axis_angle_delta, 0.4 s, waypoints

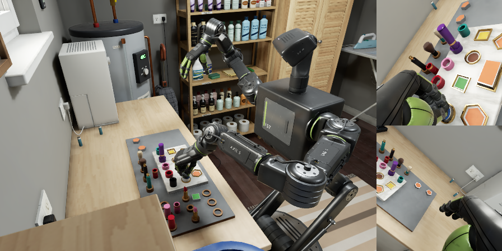R 288 -381 294, 0 -1 -100, 100 0 0, 96, tips 15 -12 123, 21 106 124, 4 106 125, -13 107 122, -28 104 102. L 507 -19 54, 2 0 -100, -77 63 -2, 0, tips 16 -44 124, 23 -51 124, 6 -47 123, -10 -43 56, -22 -42 51. Camera 786 659 674, -34 -80 -49, -91 41 -3

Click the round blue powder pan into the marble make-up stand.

right position: 0.1 0.0 0.0; rotation: 0.33 0.94 -0.02 0.1
left position: 0.0 0.1 -0.3; rotation: 0.41 0.91 -0.01 1.1; gripper: 0.1; thumb: 0.1 -1.6 -0.6; index: -0.2 0.6 -0.2; middle: -0.1 0.5 -0.2; ring: 0.0 0.0 0.0; little: 0.0 0.0 0.0
